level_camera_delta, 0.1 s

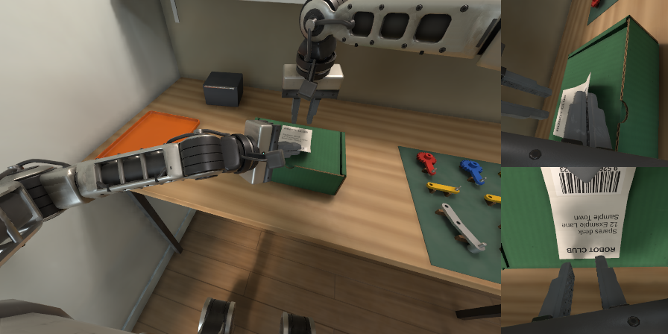R 125 282 408, 4 99 13, -100 3 8, 26. L 94 296 314, 81 36 47, -13 88 -45, 0. Base. Head 9 49. Camera 391, 0 75 66, 100 0 0

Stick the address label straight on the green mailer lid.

R497522501500500500500 L500504500500500500500 B500500500 E499499
